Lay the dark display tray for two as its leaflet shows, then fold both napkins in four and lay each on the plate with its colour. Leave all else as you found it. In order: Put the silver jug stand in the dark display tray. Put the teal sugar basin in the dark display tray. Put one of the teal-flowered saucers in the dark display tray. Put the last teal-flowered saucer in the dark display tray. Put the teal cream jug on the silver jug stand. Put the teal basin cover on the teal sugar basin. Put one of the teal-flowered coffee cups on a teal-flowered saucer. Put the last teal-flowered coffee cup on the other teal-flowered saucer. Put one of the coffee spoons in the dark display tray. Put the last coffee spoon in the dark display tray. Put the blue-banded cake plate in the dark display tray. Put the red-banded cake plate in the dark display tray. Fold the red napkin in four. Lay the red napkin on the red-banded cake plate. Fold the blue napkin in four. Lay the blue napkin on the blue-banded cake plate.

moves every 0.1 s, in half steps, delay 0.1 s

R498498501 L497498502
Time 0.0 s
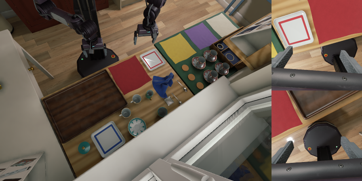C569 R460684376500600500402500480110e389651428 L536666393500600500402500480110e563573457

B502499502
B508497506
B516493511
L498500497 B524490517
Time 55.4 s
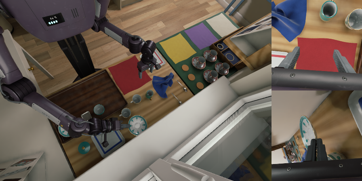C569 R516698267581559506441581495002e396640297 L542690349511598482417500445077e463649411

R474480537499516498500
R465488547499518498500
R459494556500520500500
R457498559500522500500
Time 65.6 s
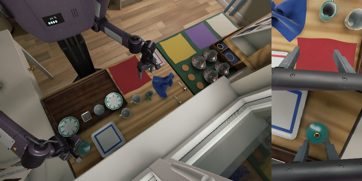C569 R449704237514599491448500415034e376621280 L542690349512598482417500445077e463649411

L509494485500502496500
L517488466496504490500
L524480448492508484500
L529470428490510480500
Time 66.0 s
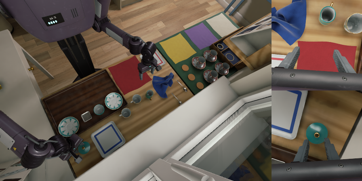C569 R449704237514599491448500415034e376621280 L544689345515597481416502446077e467650412

L530464411486512478500
L526456397483516475500
L517452386482520474500e574506490
L504450380479522473500e591500496
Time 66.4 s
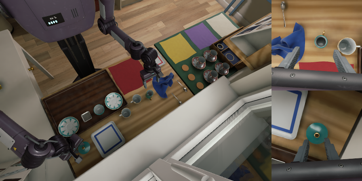C569 R449704237514599491448500415034e376621280 L550681326528591470412512454077e479652409

L487450376475526478500e597494490
L473456383475528482500e597488483
L461466397478530488500e600480483
L449478416482532494500e605470485
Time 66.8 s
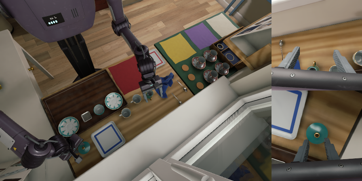C569 R449704237514599491448500415034e375621280 L549671299536579451408521467077e500650409

L442492440487530501500e607458486
L444508466493528507500e602448491
L455524495500522512500e598438496
L470538521508514514500e592430500
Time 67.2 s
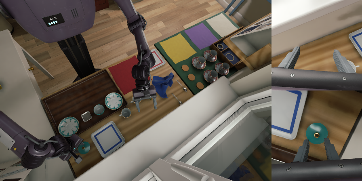C569 R449704237514599491447500415034e375622280 L538670285525574437403520486077e523642407

L489548547515508517500e582426504
L506554567520500518500e572424510
L521556583525492518500e559428513
L534550594527486517500e548432517
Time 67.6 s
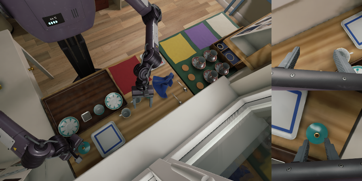C569 R449704237514599491448500415034e375621280 L535680293513582444401510492077e541626409

L542544599526482515500e539436518
L542536596524480513500e529442517
L539528591522480510500e521452515
L535520577519482507500e515464512
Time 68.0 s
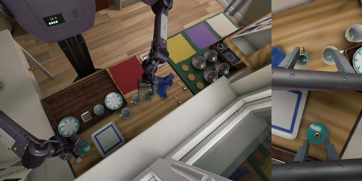C569 R450704237514599491448500415034e375621280 L543690313509592462402502481077e550611414

L525512560515484505500e509476511
L516506542509490504500e505484504
L506502522504494502500
L501500506503498501500
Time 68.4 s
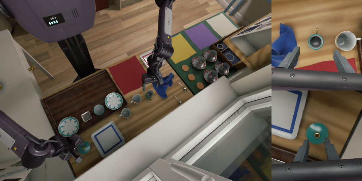C569 R450704237514599491448500415034e375622280 L550693327509596473405500469077e553604417

L498500501
hold
hold
hold
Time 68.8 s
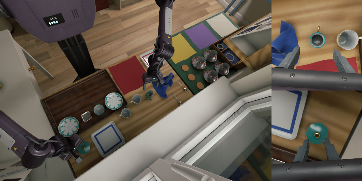C569 R450704237514599491448500415034e375622280 L550693328509596474405500469077e553604417

L500506500500500500497
L500518496500500500496
L500530493
L501538490
L503542489
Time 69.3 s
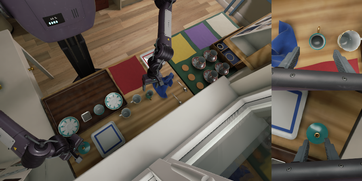C569 R450704237514599491448500415034e375622280 L550697327509596474405500469077e552606416

L502544487498500501497
L501544490
L501542490499500498500
L501542490
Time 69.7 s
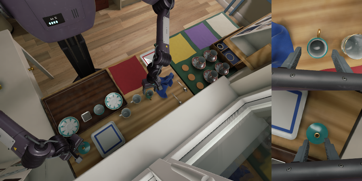C569 R450704237514599491448500415034e375622280 L551707324508596474405499469070e550611412

L501540490
L502532492
L501522494500500500497
L501510497
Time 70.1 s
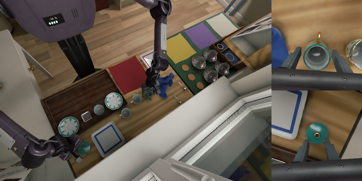C569 R450704237514599491448500415034e375622280 L552716321509596474405500469070e548616408

hold
hold
hold
hold
L499498503500500500467
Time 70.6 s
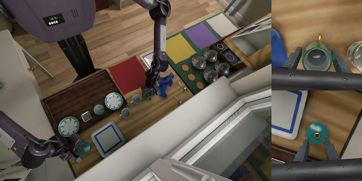C569 R449704237514599491448500415034e375622280 L552718321509596474405500468067e548617408

hold
L498498501
hold
hold
hold
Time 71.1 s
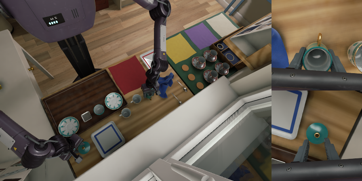C569 R450704237514599491448500415034e375622280 L552718321508596474405500468050e548617408

hold
L498486501
L498472501
L498454501
L498442501e513474506
